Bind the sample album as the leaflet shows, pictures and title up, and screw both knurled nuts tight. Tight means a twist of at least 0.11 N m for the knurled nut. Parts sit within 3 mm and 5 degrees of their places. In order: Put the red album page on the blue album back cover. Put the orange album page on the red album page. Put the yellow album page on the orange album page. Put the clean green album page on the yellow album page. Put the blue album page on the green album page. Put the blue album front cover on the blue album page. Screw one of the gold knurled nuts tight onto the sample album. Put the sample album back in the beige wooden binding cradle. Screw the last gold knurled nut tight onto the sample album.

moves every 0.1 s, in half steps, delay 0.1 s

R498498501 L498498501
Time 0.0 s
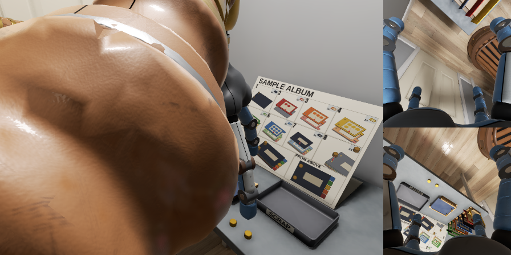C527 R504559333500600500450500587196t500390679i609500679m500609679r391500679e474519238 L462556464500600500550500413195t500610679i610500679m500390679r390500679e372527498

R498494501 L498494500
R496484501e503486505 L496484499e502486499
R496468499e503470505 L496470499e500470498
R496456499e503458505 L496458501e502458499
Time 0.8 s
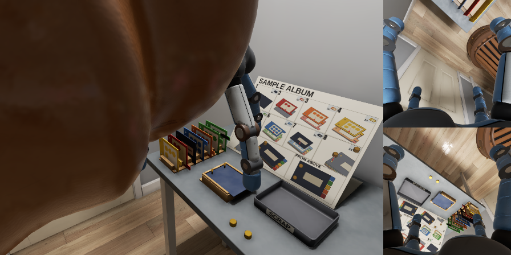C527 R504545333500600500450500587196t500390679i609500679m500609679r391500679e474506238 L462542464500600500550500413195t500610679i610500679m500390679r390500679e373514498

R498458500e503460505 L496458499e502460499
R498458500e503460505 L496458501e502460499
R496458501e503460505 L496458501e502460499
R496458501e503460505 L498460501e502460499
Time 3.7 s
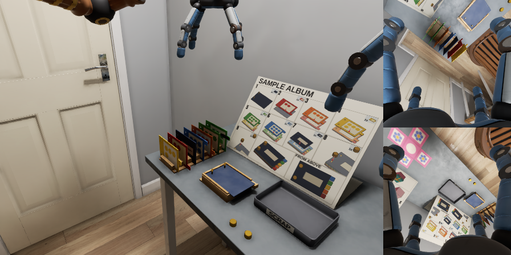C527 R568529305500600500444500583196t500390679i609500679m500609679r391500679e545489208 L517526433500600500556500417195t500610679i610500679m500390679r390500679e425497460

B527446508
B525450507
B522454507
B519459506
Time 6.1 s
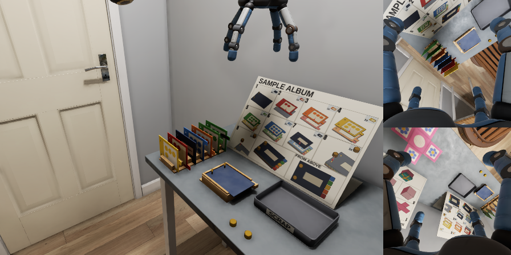C527 R590535311485599509451485586169t500405679i594500679m500594679r406500679e597488204 L543526429500600500569500427195t500610679i610500679m500390679r390500679e442477447

R430520572510512517500t500506500i489500500m500489500r511500500e506546553 L459498544500488500500e457474509
R430520572510512517500t500507500i489500500m500489500r511500500e504548554 L459500546500488500500e460496505
R429522574511510515500t500508500i489500500m500489500r511500500e500556553 L459498546500488500500e462504504
R432520571511510515500t500508500i489500500m500489500r511500500e491568555 L459498542500490500500e462494504
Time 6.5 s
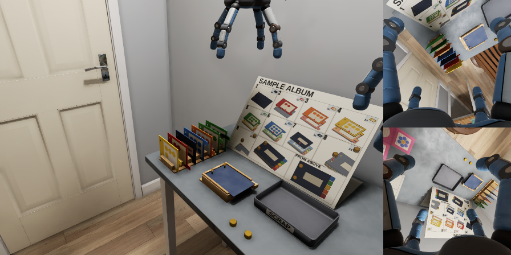C527 R574540328475595518461473588148t500413679i580500679m500580679r420500679e598498215 L535526439500600500575501434195t500610679i610500679m500390679r390500679e431473449

R435520567511510515500t500509500i489500500m500489500r511500500 L460498538500490500500e464470504
R435520567511510515500t500509500i488500500m500488500r512500500 L458496538500490500500e460470503
R431520568511510515500t500509500i488500500m500488500r512500500 L455498537500488500500e463486502
R430522570511512515500t500509500i488500500m500488500r512500500 L454498539500488500500e465500500
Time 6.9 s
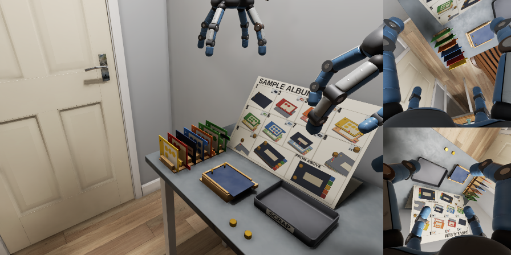C527 R559545344466590527471463588123t500424679i566500679m500566679r434500679e596510227 L526526449500600500580500440195t500610679i610500679m500390679r390500679e421468449

R430522572511512515500t500511500i488500500m500488500r512500500 L454498539500490500500e463502500
R432522573513512515500t500512500i487500500m500487500r513500500 L455498537500490500500
R432522571513512515500t500512500i487500500m500487500r513500500 L453498534500488500500
R432520571513510515500t500513500i487500500m500487500r513500500e471546547 L454496532500488500500
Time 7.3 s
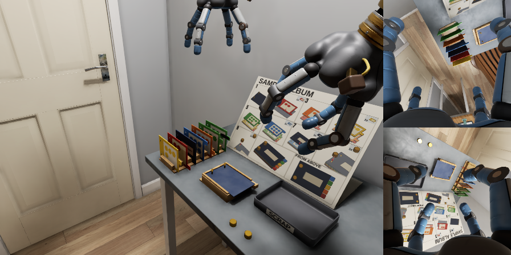C527 R544550361459583536484454587094t500438679i551500679m500551679r449500679e591522239 L516526458500600500585500447195t500610679i610500679m500390679r390500679e411469449

R430522570511510515500t500513499i487500499m500487499r513500499e469544546 L452498532500488500500
R430522570511512515500t500513499i487500499m500487499r513500499e465548545 L450498531502488500500
R430522570513512515500t500513500i487500500m500487500r513500500e463552545 L450500529502490500500
R433522569513512515500t500512500i488500500m500488500r512500500e461550544 L451498528500490500500
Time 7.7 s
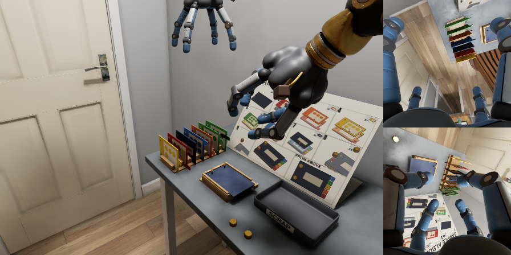C527 R530554376453576544495448585066t500453679i538500679m500538679r462500679e586529247 L506526465500600500589500454195t500610679i610500679m500390679r390500679e403469448

R433522569511512515500t500512500i488500500m500488500r512500500e457548545 L449496527500488502500
R433526569511512515500t500512500i494500500m500494500r506500500e451550542 L449496527501488502500
R435534567512514517500t500512500i494500500m500494500r506500500e445554534 L447498525502490500500
R443552559514514518500t500509500i498500499m500498499r502500499 L445498524500490500500
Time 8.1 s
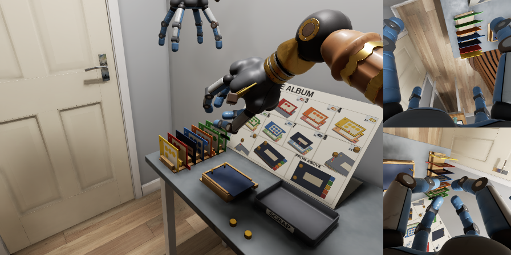C527 R513560394448566555511441580034t500470679i524500679m500524679r476500679e574542259 L493526472500600500593500463195t500610679i610500679m500390679r390500679e392469445

R454572547514514518500t500504498i490500496m500490496r510500496 L446496522500488500500
R468588534514516518500t500501500i498500500m500498500r502500500 L448496521500488500500
R480596524512516517500t500502499i498500499m500498499r502500499e424564474 L446498520500490500500
R483600521512514517500t500508497i492500496m500492496r508500496e427554477 L446498520500490502500
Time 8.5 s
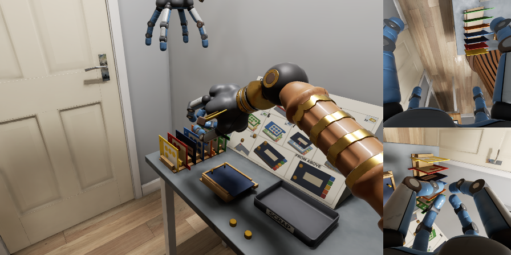C527 R503577405446553566527437573023t500476678i519500678m500519678r481500678e557557256 L481526478500600500596500471195t500610679i610500679m500390679r390500679e382471442

R485600519513514515500t500500501i502500501m500502501r498500501e428548483 L446498520501488502500
R491568512508510510500t500499501i501500501m500501501r499500501 L464498512
R498526501t500502499i496500498m500496498r504500498 L487498503500498500500
Rt500501500i503500501m500503501r497500501
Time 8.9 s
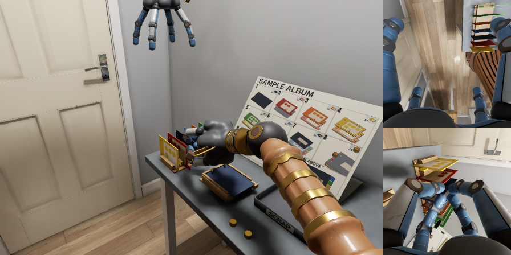C527 R500593409446543573539436566020t500479678i518500678m500518678r482500678e547564254 L472526482500600500597500477195t500610679i610500679m500390679r390500679e377471440

Rt500500501i504500502m500504502r496500502
hold
hold
L497496495
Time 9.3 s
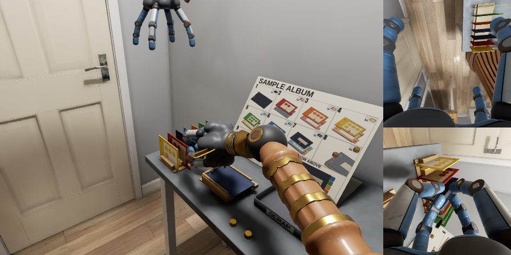C527 R500593409447543573539436566021t500479679i520500679m500520679r480500679e547564254 L472526482500600500597500477195t500610679i610500679m500390679r390500679e378471440

R499496496502500500500 L497494493
hold
hold
R499498496
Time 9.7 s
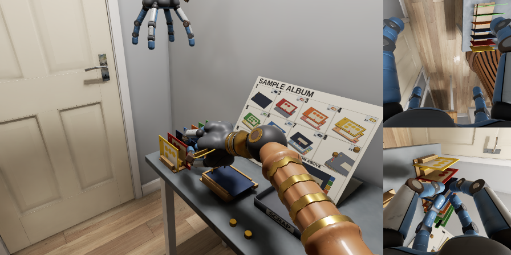C527 R500593409447542573539436566021t500479679i520500679m500520679r480500679e547564253 L472526482500600500597500477195t500610679i610500679m500390679r390500679e377470440

hold
R496504499
R488524509
R481540520 L499498496
R480538522500502500500
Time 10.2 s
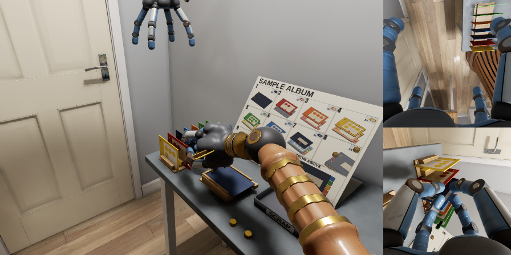C527 R499595410446542573539436566021t500479679i520500679m500520679r480500679e546565254 L472526482500600500597500477195t500610679i610500679m500390679r390500679e377470440

R483526521
R483518521
R485510519
R492504508
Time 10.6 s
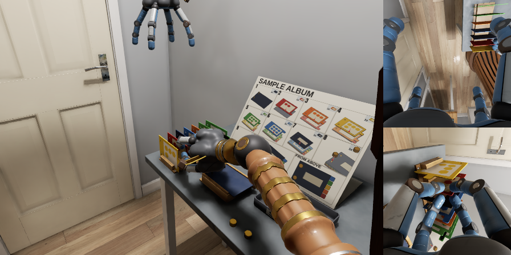C527 R494603416447542573540436566021t500479679i520500679m500520679r480500679e543565262 L472526482500600500597500477195t500610679i610500679m500390679r390500679e377470440

hold
R501498496
Rt500503500i497500500m500497500r503500500
Rt500505500i495500500m500495500r505500500
